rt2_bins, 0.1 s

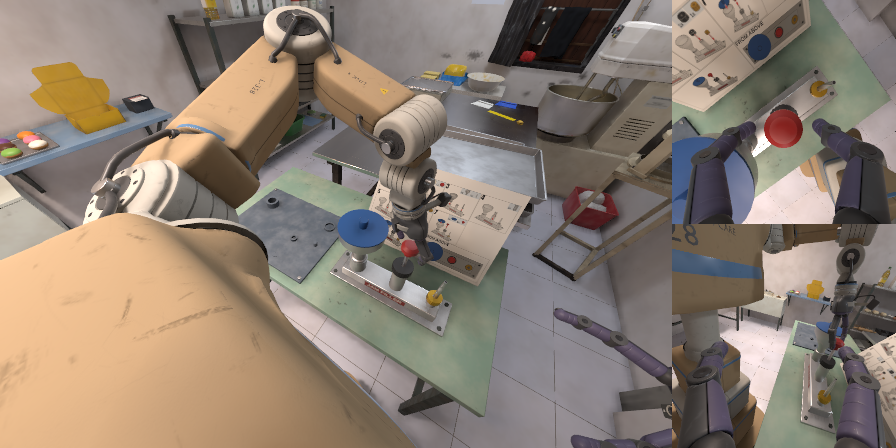R 348 -72 1096, -50 85 -14, 84 52 17, 126, tips 0 -74 146, 0 74 147. L 404 223 1010, 29 -7 -95, -25 -97 0, 66, tips 0 42 146, 0 -41 146. Base. Head 54 47. Camera 66 64 1438, 41 55 -73, 80 -59 0

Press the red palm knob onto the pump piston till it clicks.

0 128 128 128 128 128 128 0 128 128 128 128 128 128 127 128 137 128 128 128 121 128 128 128 128 128 128 128 128 128 128 128
